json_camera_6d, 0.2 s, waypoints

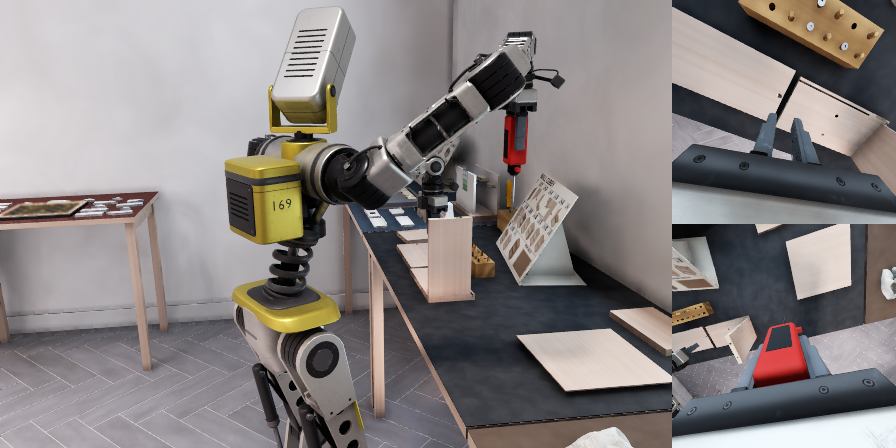R 403 -182 1339, 3 96 26, 6 26 -96, 42. L 301 23 1857, 3 97 25, 30 23 -93, 22. Base. Camera 1432, -3 -97 -25
{"right": {"position": [0.403, -0.182, 1.339], "rotation": [0.997, -0.050, 0.054, 0.065, 0.261, -0.963], "gripper": 0.042}, "left": {"position": [0.301, 0.023, 1.857], "rotation": [0.955, -0.104, 0.279, 0.296, 0.232, -0.927], "gripper": 0.022}, "base": [0.000, 0.000, 0.000]}

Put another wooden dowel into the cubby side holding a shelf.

{"right": {"position": [0.405, -0.182, 1.338], "rotation": [0.997, -0.048, 0.054, 0.065, 0.261, -0.963], "gripper": 0.032}, "left": {"position": [0.303, 0.023, 1.856], "rotation": [0.955, -0.103, 0.279, 0.295, 0.233, -0.926], "gripper": 0.022}, "base": [0.023, -0.001, -0.094]}
